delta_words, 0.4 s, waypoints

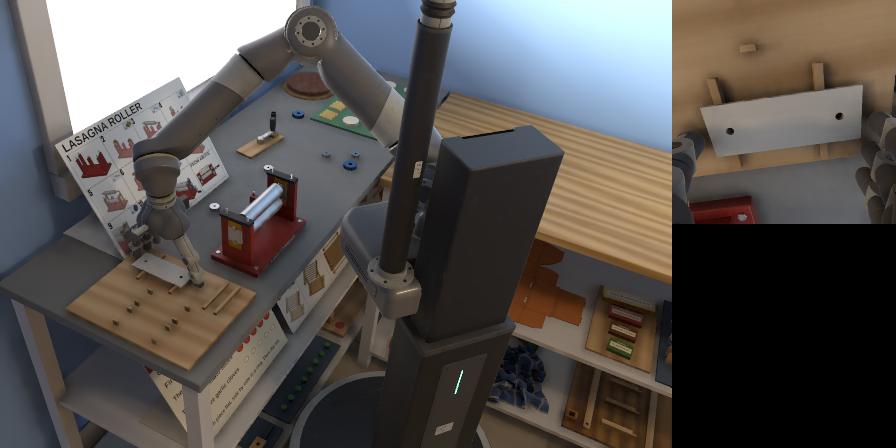R -302 977 1077, 1 100 6, -79 -3 61, 150, tips 0 -88 176, 30 86 178, 0 85 178, -30 86 178. Base. Camera 1870, 5 62 79, 100 -8 0

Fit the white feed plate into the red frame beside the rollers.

R down 1 tipaway 0 close 11t500507500i500492500m500492500r500492500 B500500500
